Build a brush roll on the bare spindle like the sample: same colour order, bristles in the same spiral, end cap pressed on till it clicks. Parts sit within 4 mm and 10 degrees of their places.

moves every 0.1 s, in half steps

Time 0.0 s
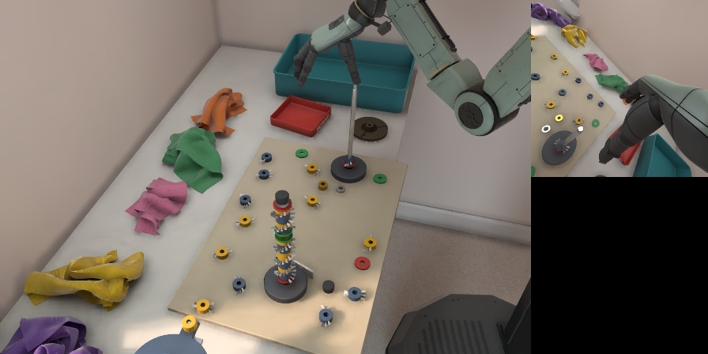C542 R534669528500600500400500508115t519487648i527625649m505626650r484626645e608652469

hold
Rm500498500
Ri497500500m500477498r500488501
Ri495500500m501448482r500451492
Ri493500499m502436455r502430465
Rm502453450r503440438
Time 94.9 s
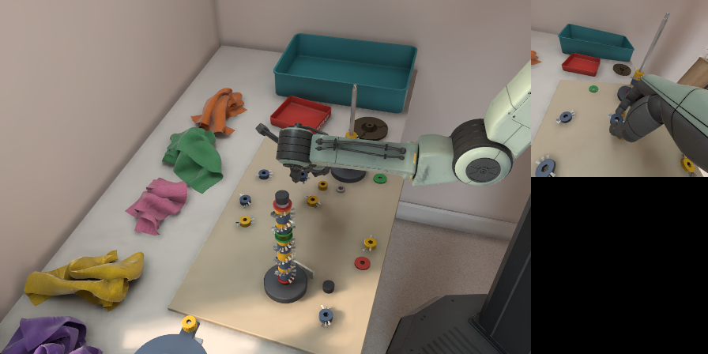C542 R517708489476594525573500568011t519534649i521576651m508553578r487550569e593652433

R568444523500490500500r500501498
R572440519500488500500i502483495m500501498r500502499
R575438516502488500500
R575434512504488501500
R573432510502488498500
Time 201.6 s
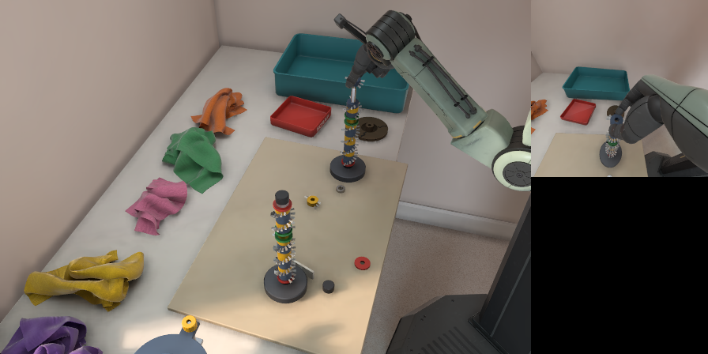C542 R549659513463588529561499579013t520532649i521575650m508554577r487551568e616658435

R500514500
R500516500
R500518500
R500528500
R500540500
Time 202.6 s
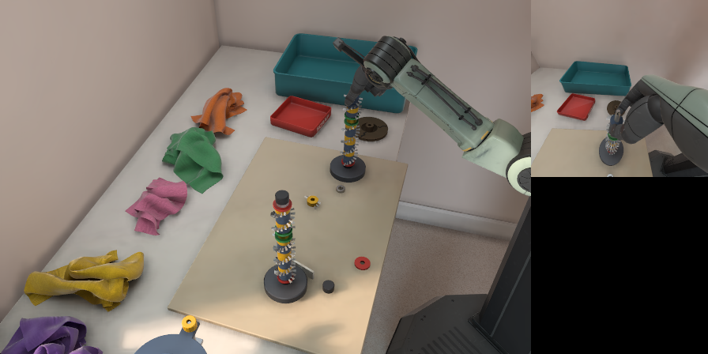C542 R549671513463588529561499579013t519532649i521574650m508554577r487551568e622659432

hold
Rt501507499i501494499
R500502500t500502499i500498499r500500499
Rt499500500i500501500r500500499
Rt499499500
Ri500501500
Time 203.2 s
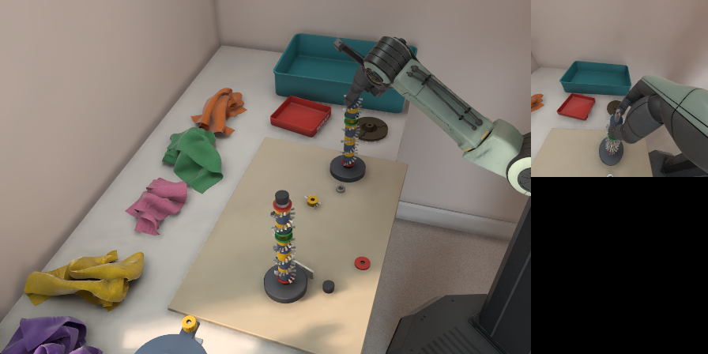C542 R549671513463588529561499579016t519530649i521576650m508554577r487551568e622659432

Rt500499500i500501500
R502498498t500497500i499503500
R511490491t500493499i499508500m500499503r500499503
R521482481t500492499i499511499m500499506r500498507
R528486469500502498500t500491499i499512499m500501506r500497508
R530498457498506498500m500501505r500499507
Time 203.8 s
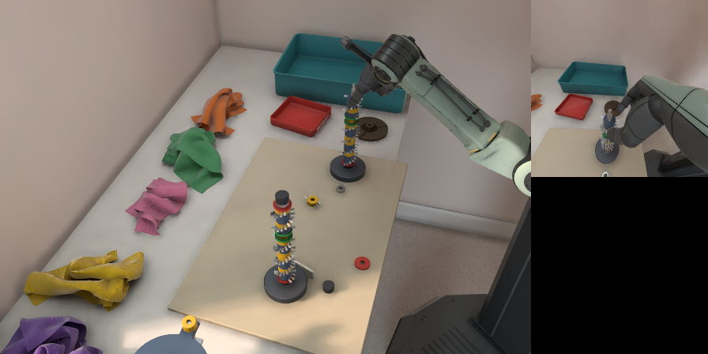C542 R553669509464588529562499579029t519522648i520587650m508553582r487549574e625660430

R513522445497508496500t500498500m500499506r500500505
R492546438495508493500t500501500m500499505
R470566440493506493500m500499504r500500502
R448574447491506493500
R435574459491506493500
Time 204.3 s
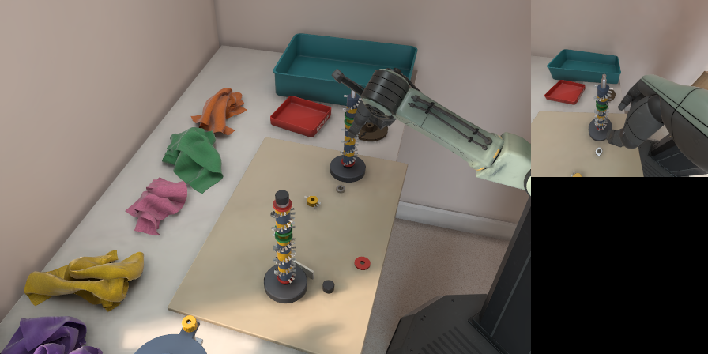C542 R549682493471592528567499574033t519520648i519591649m508553589r487549579e626660428

R427572470491506493500m500500501
R426570478489508491500
R428568482489510491500
R433564485489512492500
R443560487489512494500
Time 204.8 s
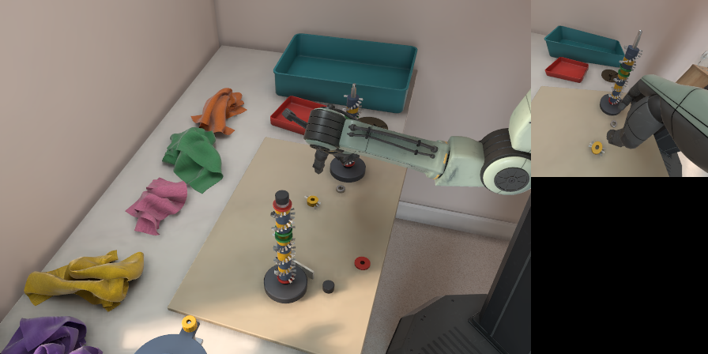C542 R532700487480595523573499569032t519520648i519591649m508552590r487549579e605656432

R451558488491512495500
R461562487491512495500
R467564488491512495500
R479556489492508497500
R493546493494504499500
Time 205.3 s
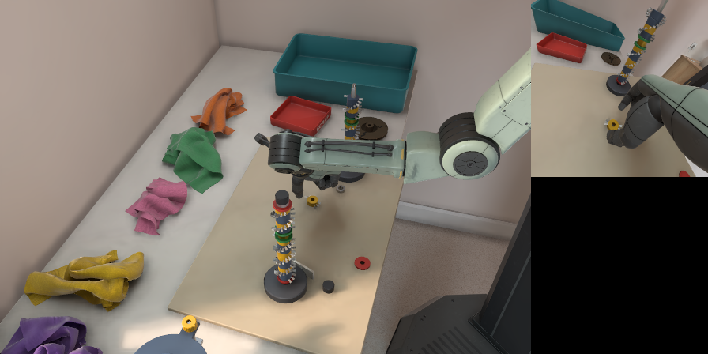C542 R520719483489598517581499559032t519520648i519591649m508552590r487549579e587649435

R503528496498502500500
R502510500
hold
R500500500
hold
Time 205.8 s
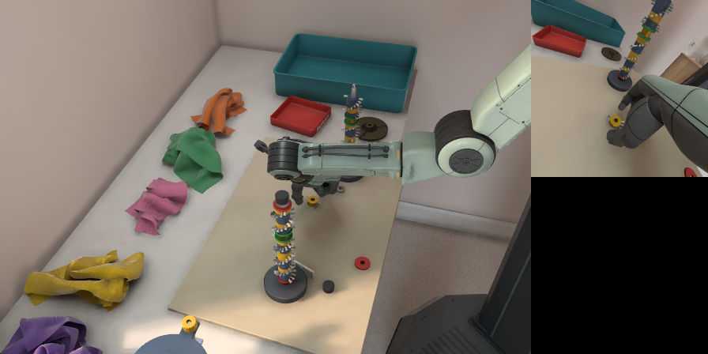C542 R520723483489598516581500558032t519520648i519591649m508552590r487549579e586648435

hold
R504506501t500502500i500498500
R508514501t500505500i500496500
R508518503
R506518503i500496500
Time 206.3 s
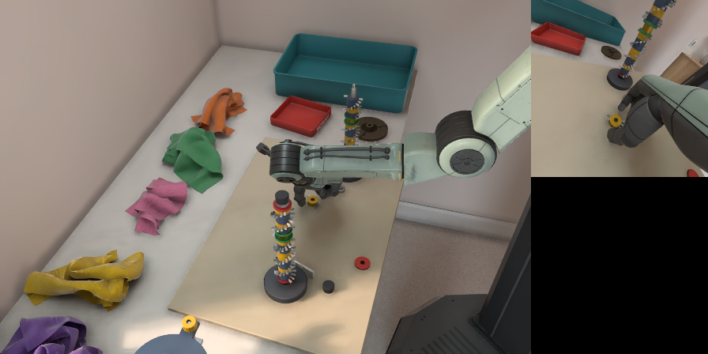C542 R521725483489598516581500558028t519523648i519589649m508552590r487549579e586648435

R504516501t500503500i500496500
R502514500t500503500
Rt500503500i500496500
R500502500t500503500
Rt500503500i500497500
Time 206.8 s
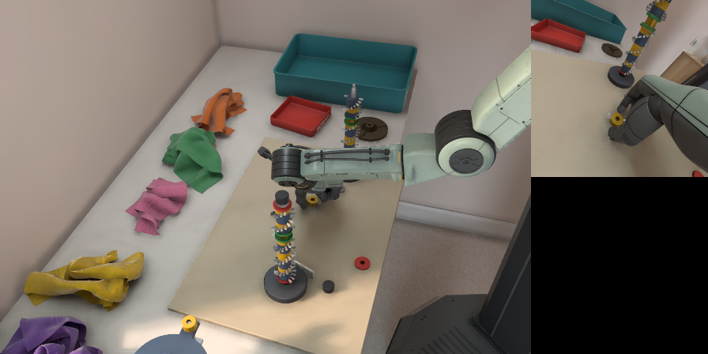C542 R522728483489598516581500558021t519527648i520583650m508552590r487549579e586648436

Rt500504500i500497500
Ri500497500
Rt500505500i500497500
Ri500496500
R502500500t500506500
R502486500i500496501
R502468500500498500500t500506500i500496501
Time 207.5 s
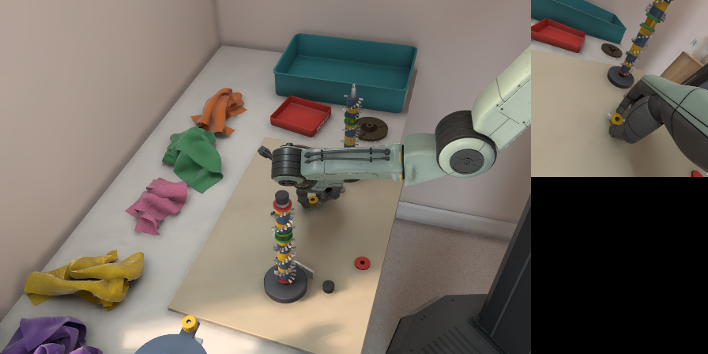C542 R522727483489598516581500558014t519532649i520578650m508552590r487549579e587649435

R502448500500488500500t501503499i501497499
R508436501502478500500t501508498i501491497m500500497r500500498
R512426500502474500500t501514496i502486495m500499496r500500496
R514422500500472500500t501515496
R516418504500470500500t501516496i502485496m500500496r500500497
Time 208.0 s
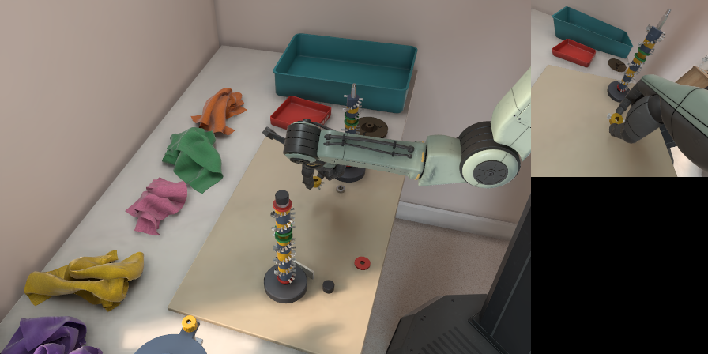C542 R523711483486598514571500571011t520534649i521576650m508552587r487549577e598654433

R519412507502468500500m500500496r500500497
R523406509502466500500m500500496r500500497
R527406510500464500500m500500496r500501497
R530404514500464500500m500500496r500501497
R534406519502464500500
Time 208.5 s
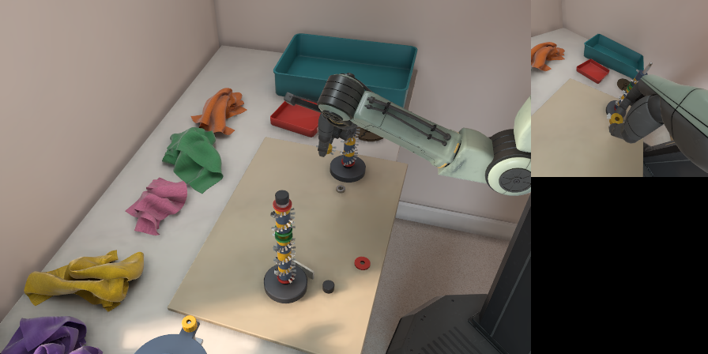C542 R530683486481598508541501591011t519534649i521576650m508552580r487550571e610658431

R537410525502464500500m500500497r500501497
R541414529500464500500
R544418536500464500500m500501498r500501498
R549428543502464498500
R552442551502464498500
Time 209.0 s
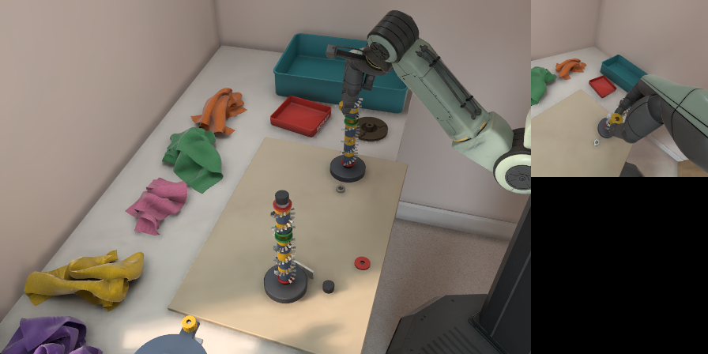C542 R542660494479598501508500600012t519534649i521576650m508553577r487551568e616658434

R551462557500466500500
R551478561500468500500
R545494556502472498500
R534506549502478498500
R522512533502484498500
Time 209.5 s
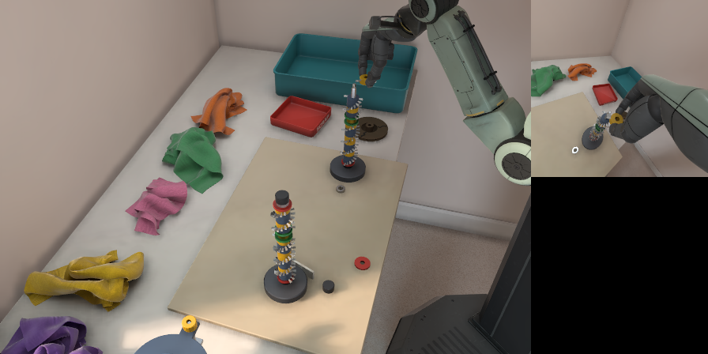C542 R554655510481598495479501598012t519534649i521576650m508553576r487551568e620658439

R512510520502490498500
R505506509
hold
hold
R500500500
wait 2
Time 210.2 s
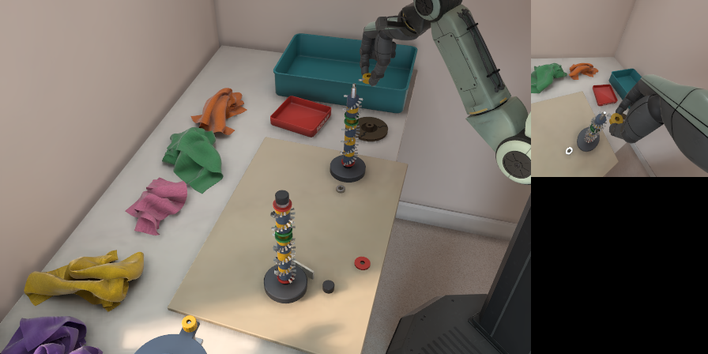C542 R556656512482598495474500597012t519534649i521576650m508553576r487551568e621659439

R488500500500498500500
R475500503502496500500
R471502504504496501500
R471504504
R477504503502498500500
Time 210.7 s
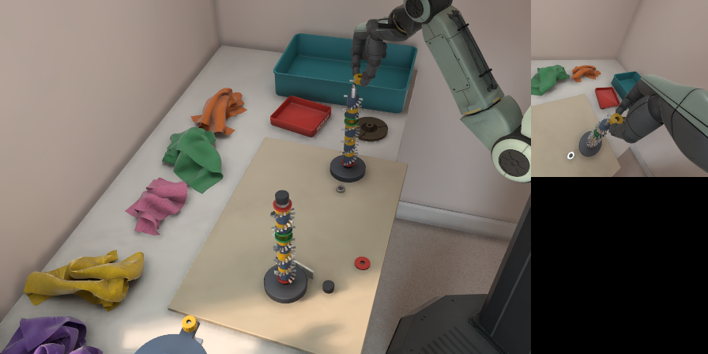C542 R550657513482598497472498596012t519534649i521576650m508553576r487551568e619658441

R486504502502498500500
R492508501
R496510499502500500500
R500512500
R502514500
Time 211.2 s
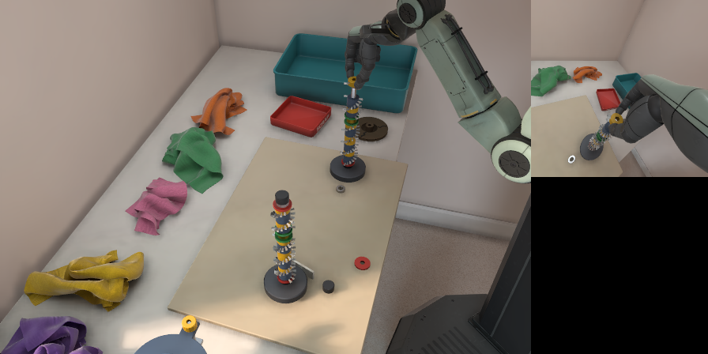C542 R548659514482598498471497596012t519534649i521576650m508553576r487551568e619658440

R502514500
R500518500
R500526500
R500534500
R500526500
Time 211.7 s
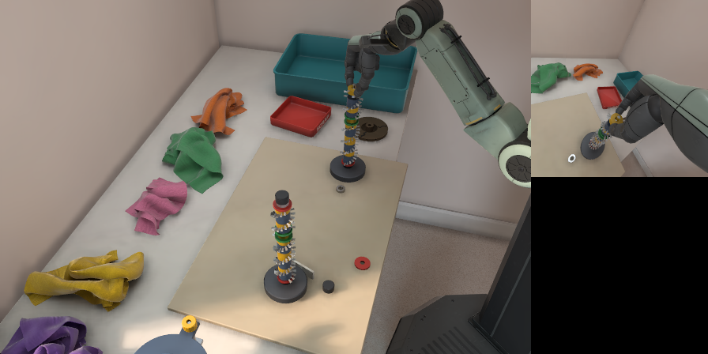C542 R548666514482598498471497596012t519534649i521576650m508553576r487551568e622659437

R500516500
hold
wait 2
Rt501515496m500501499r500501499
Rt500509499i501494499m500501500
Rt500494502i499512502m500500502r500500501
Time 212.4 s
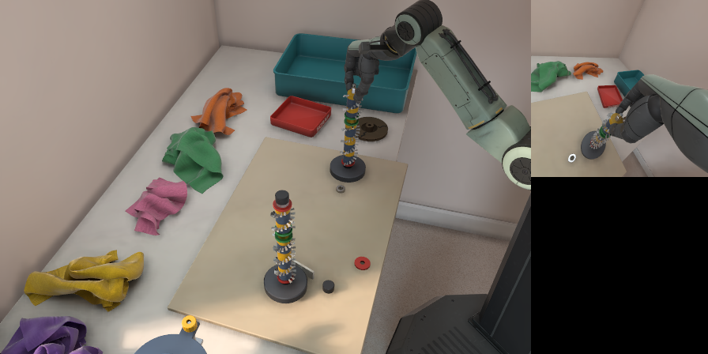C542 R548668514482598498471497596012t519534649i521576650m509554576r487552567e623659436

Rt500475503i498534502m500499508r500498505
Rt498458499i498538500m499500508r500499508
Rt500463497i500533496m499500507r500498510
Ri501518496m500500507r500498508
Rt502490498m500499505
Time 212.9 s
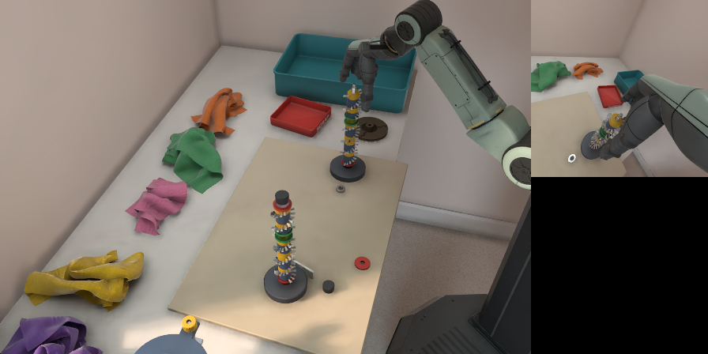C542 R548668514482598498471497596077t519491648i519622650m508553588r487548579e623659436

Rt501495499
hold
hold
R506480501t500501500i500494501
R512458502t500505501i500491501
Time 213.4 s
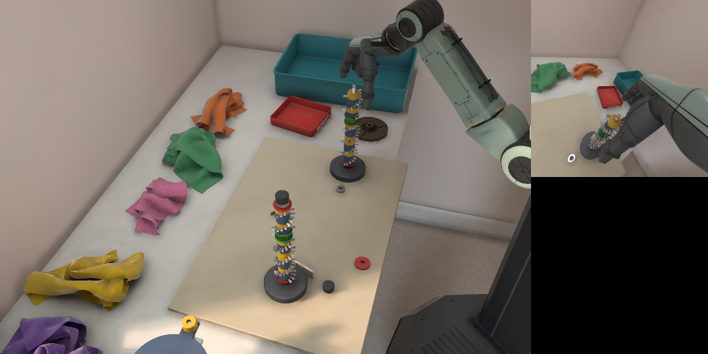C542 R549665514482598498471497596079t520488648i520621649m508552589r487548580e622659436

R518444502t500508501i500489501
R523442497498502500500t500510501i500490501
R523454477498504500500t500510500i500490500
R522472452498506498500t500511500i500489499
R516490425498506498500t500511500i500489494
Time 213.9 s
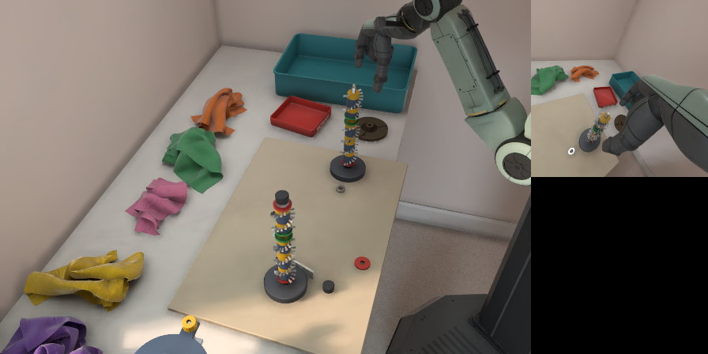C542 R554653507482598498475497597055t520504649i520603649m508552589r487548580e620659438

R504504408498506500500t499509499i500490489
R493520402498508500500t500510493i502491485
R484532405498510500500t501511485i502491486
R477544410498510502500t502511482i501497492
R473552416497512504500t501504490i501498497
